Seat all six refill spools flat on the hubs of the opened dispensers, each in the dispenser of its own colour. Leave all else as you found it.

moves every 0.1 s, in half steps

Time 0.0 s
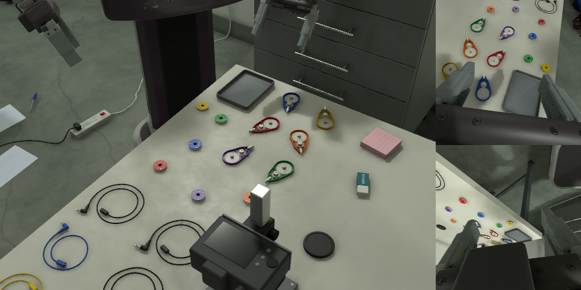C544 R418656484543590489473525593094e412555535 L523661495463561430411497545094e530564564

R500498502 L500498502500500500460
L494502497500502500460
L485506490502504498461
L470516479504506496500
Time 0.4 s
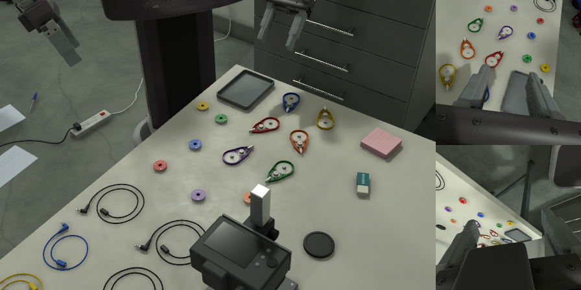C544 R418656484543590489473525593094e412555535 L521662494462562431411497546041e530564562

L455524469505508494500
L442532461505510494500
L434538457505510494500
L431542454505510494500
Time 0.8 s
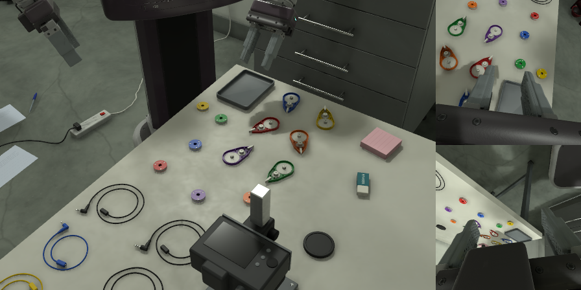C544 R418656484543590488473525593094e412555535 L509670485460566437415499552040e525569554

L431546454505510494500
L434550457504510496500
L438552459504510496500
L447548466505508494500
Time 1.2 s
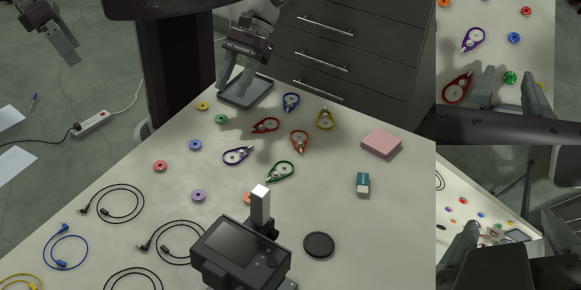C544 R418656484543590488473525593094e412555535 L495681476458570442419499558040e519577542

L460540476502506496500
L475528485500506498500
L490514495
R502498502 L498502500
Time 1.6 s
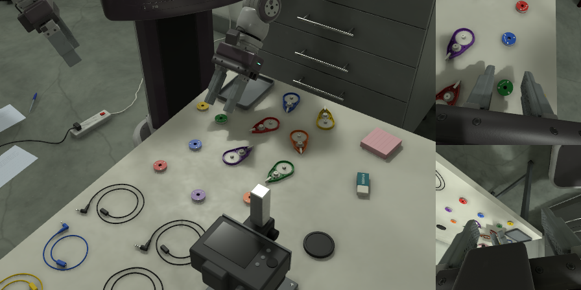C544 R418656484543590489473525593094e412555535 L491686473457571445421500561040e515583537

L500498502500500500500
hold
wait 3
L502498502
L504496504
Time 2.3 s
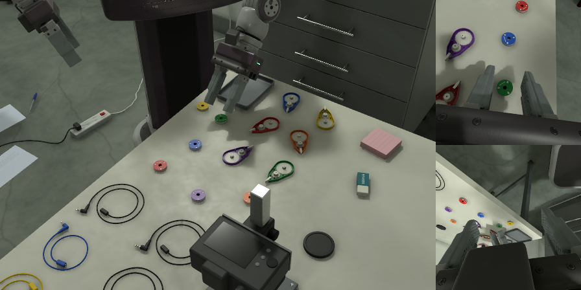C544 R418656484543590489473525593094e412555535 L491686473457572445421500561040e515583537

hold
hold
hold
L500512502
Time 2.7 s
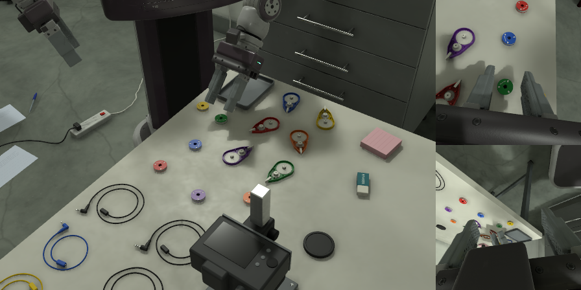C544 R418656484543590489473525593094e412555535 L491686473457572445421500561040e516582537

L500526500
L500532500
L500530502
L500520504
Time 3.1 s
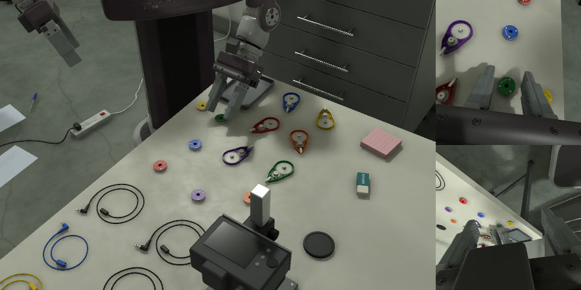C544 R418656484543590489473525593094e412555535 L491692473457572445421500561040e515587534

L500510502
hold
L502500502
hold
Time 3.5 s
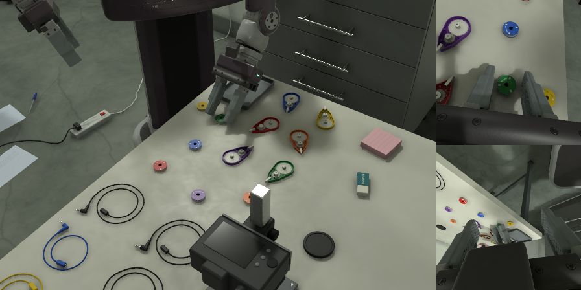C544 R418656484543590489473525593094e412555535 L490694473457571445421500561040e515589533

L502498502500500500460
hold
hold
hold
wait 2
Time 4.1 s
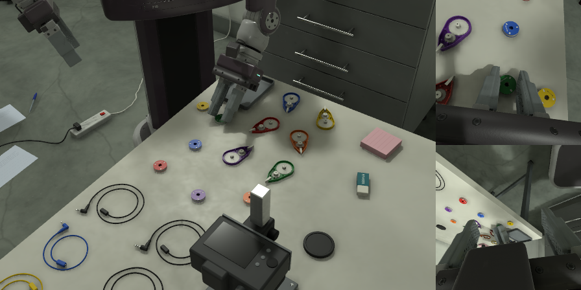C544 R418656484543590489473525593094e412555535 L491694473457572445421500561027e515589533

L502486500500496500500
L504470496500494500500
L516456486500492500500
L530454469500492500500
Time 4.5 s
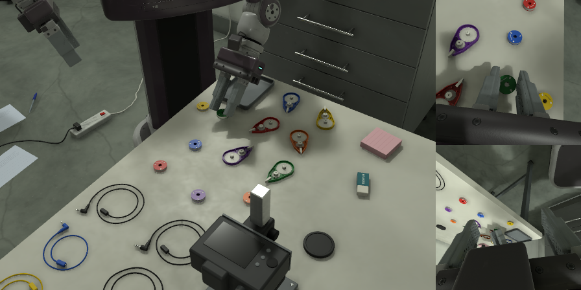C544 R418656484543590489473525593094e412555535 L493687470460572443418500557027e515585535

L544460448500490500500
L555472436500490500500
L562484428500490500500
L564492427498488500500
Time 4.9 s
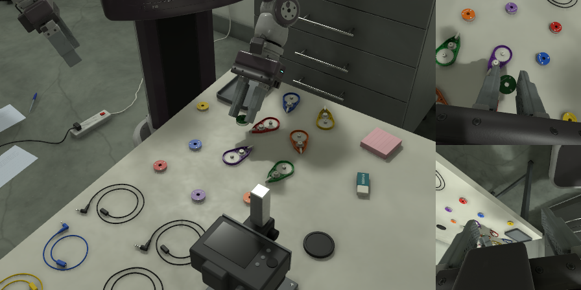C544 R418656484543590489473525593094e412555535 L504683456463572441414499552027e520584532

L562502428498488500500
L562506428498490498500
L562514428498490498500
L558518432498488500500
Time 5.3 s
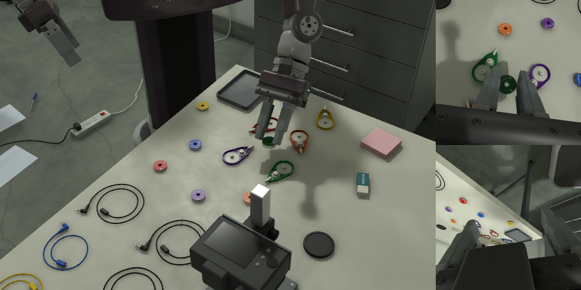C544 R418656484543590488473525593094e412555535 L517685441468572439411500545027e526591524

L546520447498490500500
L532518463498492500500
L518512480
L507506493
